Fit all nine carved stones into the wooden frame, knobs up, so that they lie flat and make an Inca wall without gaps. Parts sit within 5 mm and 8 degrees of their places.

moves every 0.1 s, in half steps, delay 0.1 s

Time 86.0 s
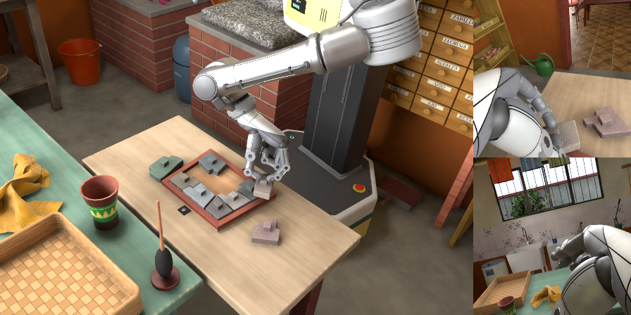C539 R466589526509551415414461468104t509490633i525612635m507613635r489613631e448611647 L521654423494590457401499512001t518461623i520436624m507452568r489454560e569570428

L474496525500460500500e441490527
L474496525501462501500e451502523
L475498523501462501500e459510519
L477498522500462500500e457508522
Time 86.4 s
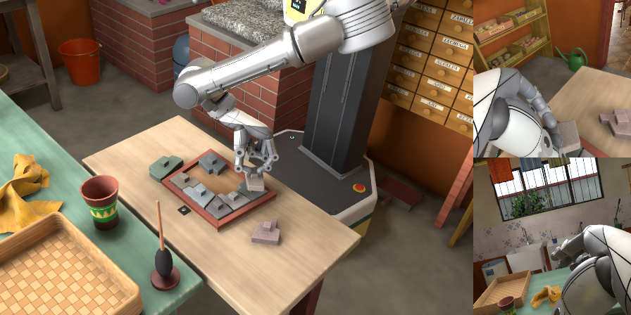C539 R466589526509551415414461468104t509490633i525612635m507613635r489613631e448611647 L515654428508590458402499480001t518461623i520436624m507452568r489454560e556568434

L477498522500460500500e462514519
L475498523500460503500
L475500523500460503500
L478498523500462500500
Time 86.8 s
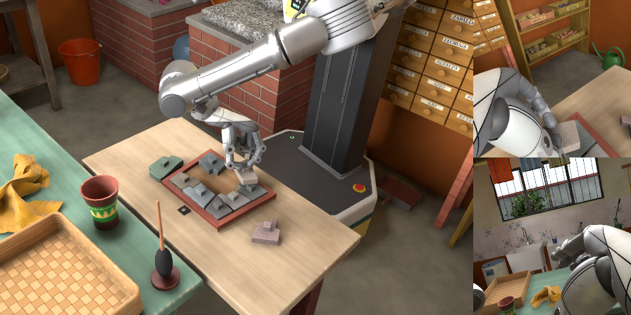C539 R466589526509551415414461468104t509490633i525612635m507613635r489613631e448610647 L510654433520590462412499452001t518461623i520436624m507452568r489454560e550571437

L477498522500462500500
L478504520500464500500
L482512519499468501500
L488520513500478503500
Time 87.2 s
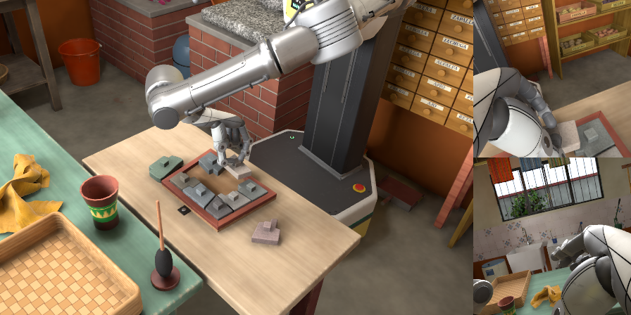C539 R466589526509551415414461468104t509490633i525612635m507613635r489613631e448610647 L506655438529590468427499432001t518461623i520436624m507452568r489454560e546577439

L493526507501488501500
L499518504500494500500
hold
hold
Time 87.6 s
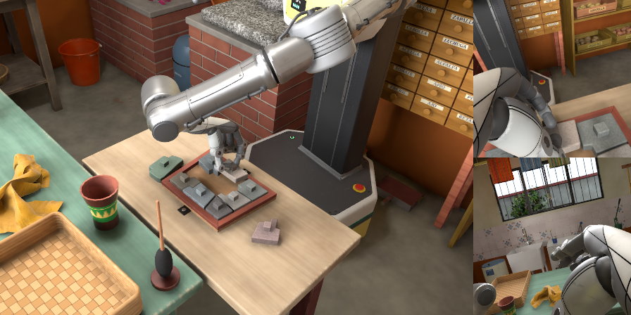C539 R466589526509551415414461468104t509490633i525612635m507613635r489613631e448610647 L505659439531590470432499427001t518461623i520436624m507452568r489454560e545581440

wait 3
L503498500
hold
L503498500
hold
hold
L501498501499500501500
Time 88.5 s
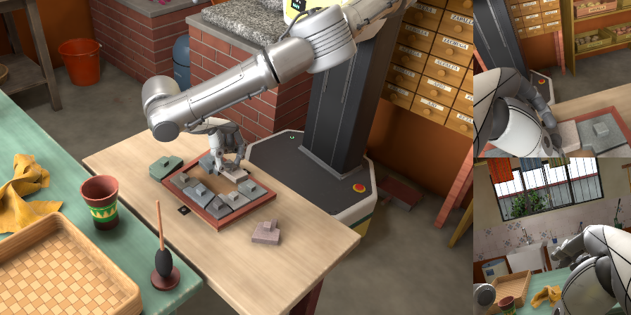C539 R466589526509551415414461468104t509490633i525612635m507613635r489613631e448610647 L505659438531590470431499427001t518461623i520436624m507452568r489454560e545581440

L501500501496498504500
L503502500494496506500
L503504500
L503506500t504486494
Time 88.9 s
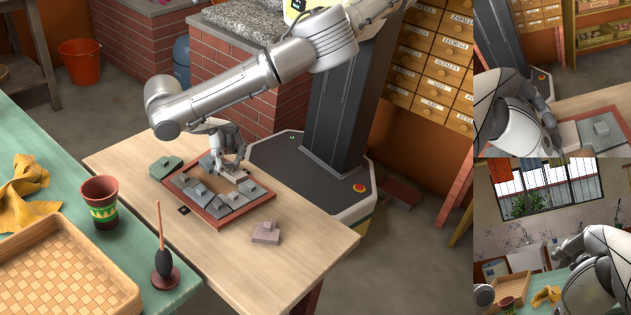C539 R466589526509551415414461468104t509490633i525612635m507613635r489613631e448610647 L505660438529590468433495426001t518461623i520436624m507452568r489454560e546580439

L501508501
L501510501
L503508503
L503508503t504486494
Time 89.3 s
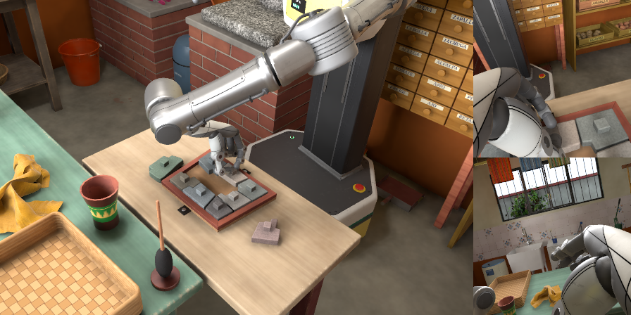C539 R466589526509551415414461468104t509490633i525612635m507613635r489613631e448610647 L505662438529590468433495426001t518461623i520436624m507452568r489454560e546581439

L503508503t504486494
L503506503t504485493i501513493
L501498501t504485494
Lt505485494
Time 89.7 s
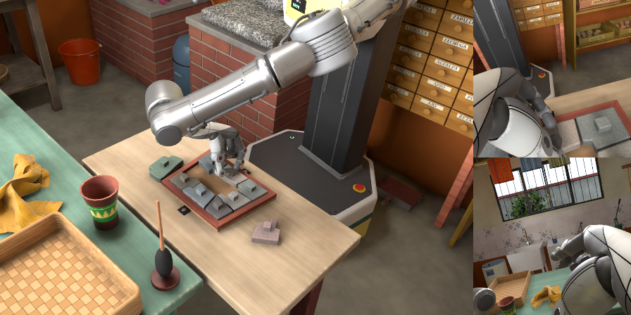C539 R467589526509551415414461468104t509490633i525612635m507613635r489613631e448610647 L505663439529590468433495426001t518462623i519436623m507452568r489454560e545582440

L503498500t504485493i502512494
Lt504485493
Lt504485493
Lt504485493
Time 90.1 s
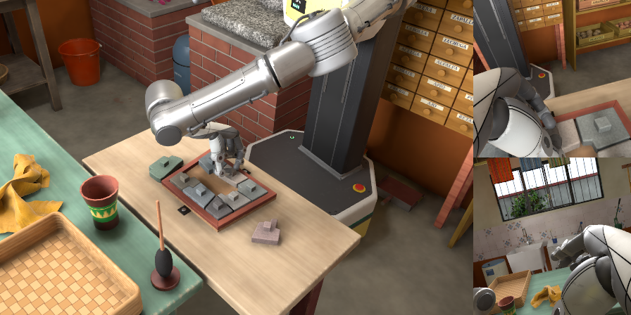C539 R466589526509551415414461468104t509490633i525612635m507613635r489613631e448611647 L505663439529590468433495426001t518461623i519436623m507452568r489454560e546582440

Lt504487495i502510495
Lt502495498i501504498
Lt500501500i500499500
hold
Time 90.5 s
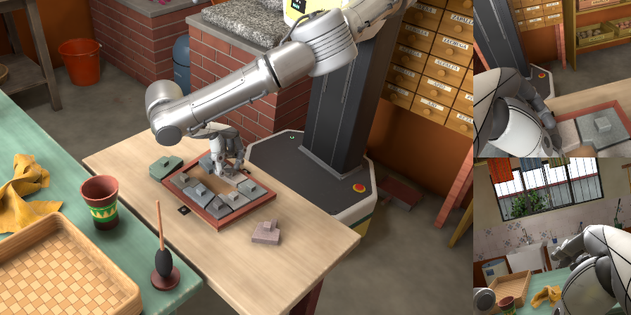C539 R466589526509551415414461468104t509490633i525612635m507613635r489613631e448610647 L505663439529590468433495426002t518462623i519436623m507452568r489454560e546582439

L501496501t500502500
L503494500i500498500
L503492500t499504500i499497500m500500501r500500501
L503488500t499507500i499493501m500501506r500502505
L501484501m500502508r500503507
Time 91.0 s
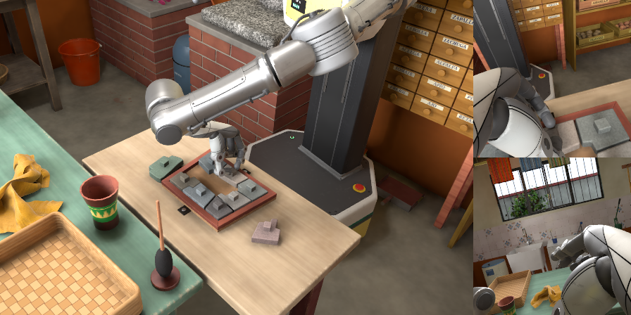C539 R466589526509551415414461468104t509490633i525612635m507613635r489613631e448610647 L505662439529590468433495426005t517464623i519434623m507452568r489454560e546582439

Li500497500m500501508r500502507
Lm499500506r500501505
L503498500r500500504
Lm500500502
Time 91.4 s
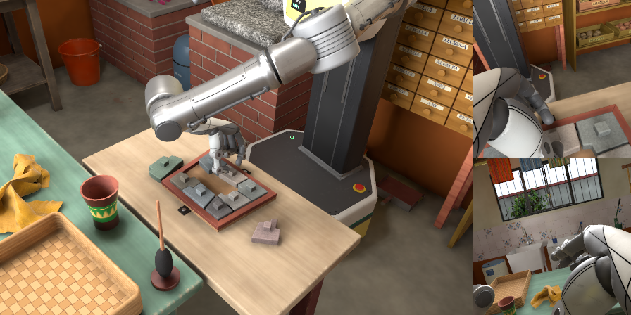C539 R466589526509551415414461468104t509490633i525612635m507613635r489613631e448610647 L505660439529590468433495426013t516470623i518429623m507453578r489457569e546580439

L503496500
L507484493500506500500
L512470484501514501500
L519468471504524501500
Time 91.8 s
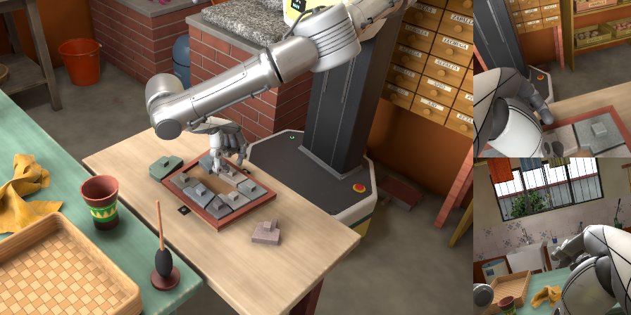C539 R466589526509551415414462468104t509490633i525612635m507613635r489613631e448610647 L506657437527590467430495429013t516470623i518429623m507454580r489457571e547578438

L526478461506532503500
L529488455507536501500
L529494455507538501500
L527498454506538500500
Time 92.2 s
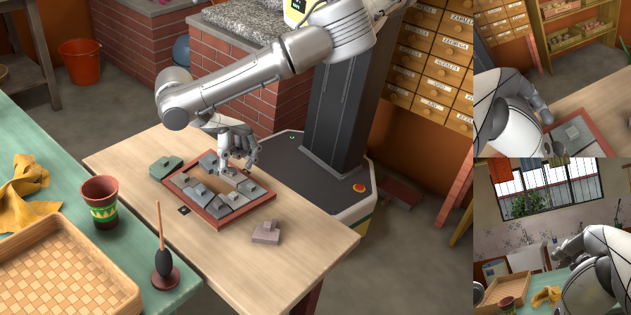C539 R466589526509551415414461468104t509490633i525612635m507613635r489613631e448611647 L511655428518592466414497448013t516470623i518429623m507454580r489457571e553573435

L527498454504538501500
L529498455506538500500
L529496455506538500500
L527498454506538500500
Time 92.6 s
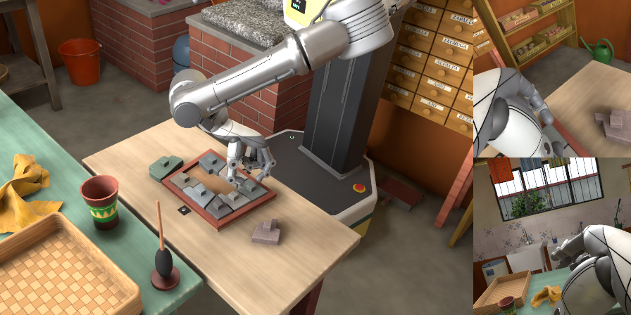C539 R466589526509551415414461468104t509490633i525612635m507613635r489613631e448611647 L516655419508594466404499473013t516470623i518429623m507454580r489457571e559569432

L527498454506538500500
L529498455506536500500
L529498455506536500500
L526504458506534497500
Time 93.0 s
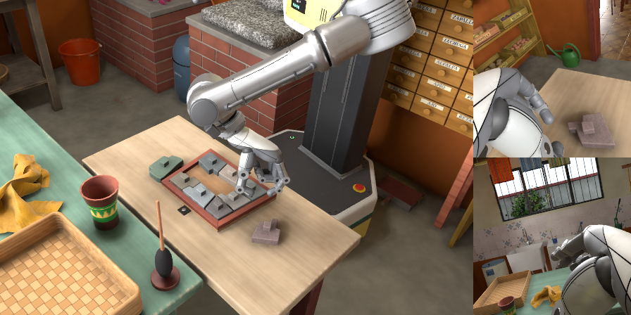C539 R466589526509551415414461468104t509490633i525612635m507613635r489613631e448611647 L520655410500595469400499496013t516470623i518429623m507454580r489457571e564566430

L523512461506532497500
L516520471504522498500
L511524483503514500500
L507518493
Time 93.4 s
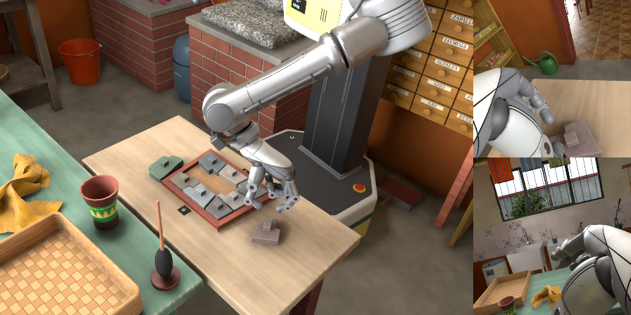C539 R467589526509551415414461468104t509490633i525612635m507613635r489613631e448611647 L524659403496596473401500517013t516470623i518429623m507454580r489457571e570566428

hold
hold
hold
L498506493499500501500
L497514486
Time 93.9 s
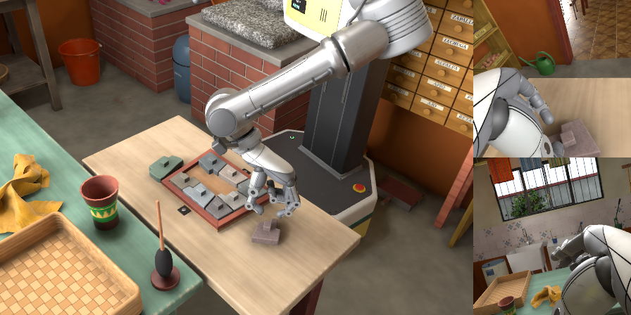C539 R467589526509551415414461468104t509490633i525612635m507613635r489613631e448610647 L524660402496596473402500518013t516470623i518429623m507454580r489457571e571566428

L498522484497502500500
L498522487t501497499i500501500
L500518494t501494499i500505500
L501510499t501495500
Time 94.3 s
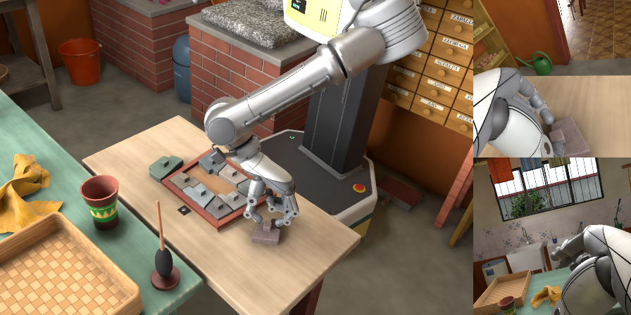C539 R466589526509551415414461468104t509490633i525612635m507613635r489613631e448610647 L523665399495596472402500518011t517469622i518429623m507454580r489457571e569570428

Lt500496500i500505500
L501500501t501496500i501505500
Lt500501500i501505500
Lt500498499i500502499
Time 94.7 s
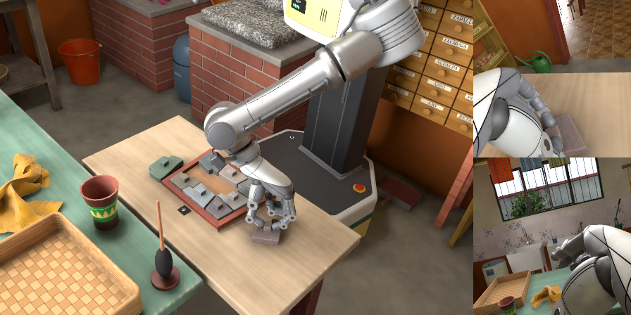C539 R467589526509551415414461468104t509490633i525612635m507613635r489613631e448610647 L523666399495596472402500519004t517464622i518434624m507454580r489457571e569570428

Lt501493498i501506497m500499498r500500498
Lt501486495i502511494m500500496r500500497
Lt501485495i502513493r500500497
Lt501486495m500500497r500500497
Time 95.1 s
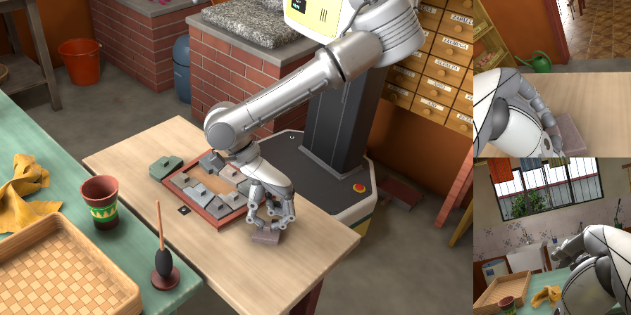C539 R466589526509551415414461468104t509490633i525612635m507613635r489613631e448611647 L523666399495596472402500519001t518462622i519436623m507453577r489457569e569570428

L501492501t501486496m500500497r500500497
L501472501t501486496m500500497r500500497
L500448503500502500500t501486495m500500497r500499497
L493440510500512500500t501487495m500500497r500499497e507458504
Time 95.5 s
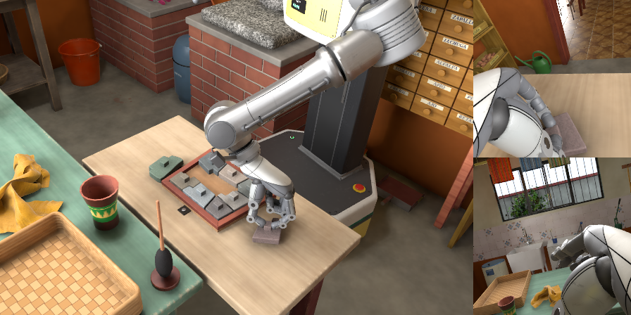C539 R466589526509551415414462468104t509490633i525612635m507613635r489613631e448611647 L523664399495596472402500519001t518462622i519436623m507453573r489456566e569569428

L485446519500524500500t501487494m500500497r500499497
L479464525500534500500t501487494m500500497r500499497
L478482526500538500500t501487494m500499498
L478494529500540500500t501487494r500499499
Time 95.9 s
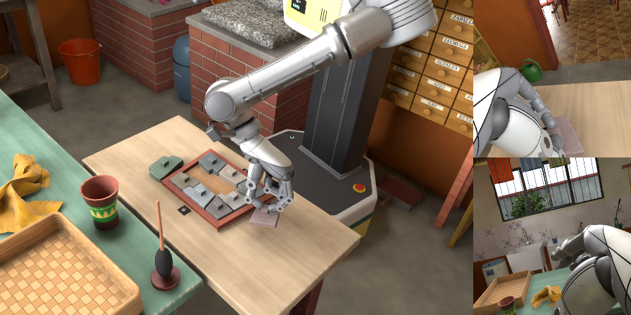C539 R467589526509551415414461468104t509490633i525612635m507613635r489613631e448611647 L520654403490596474407500536001t518462622i519436623m507453569r489455561e572560429

L477496527500540500500t501487494m500498499r500499499
L477496527500540500500t501487494m500499499
L479498527500538500500t501487494
L479496527500538500500t501487494
